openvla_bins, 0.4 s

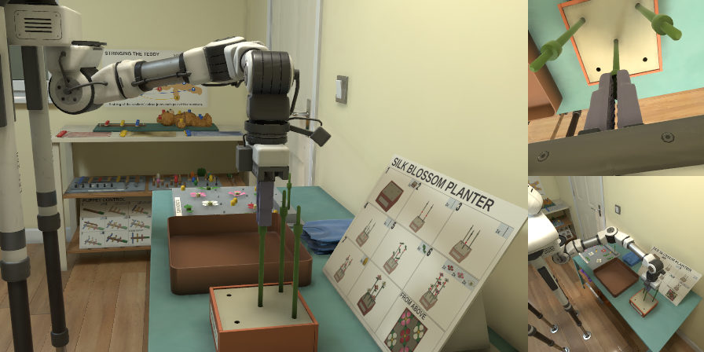R 0 65 812, -3 97 23, 20 23 -95, 5. Base. Camera 466, 2 -97 -23

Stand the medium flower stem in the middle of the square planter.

128 133 129 128 128 128 0 128 128 128
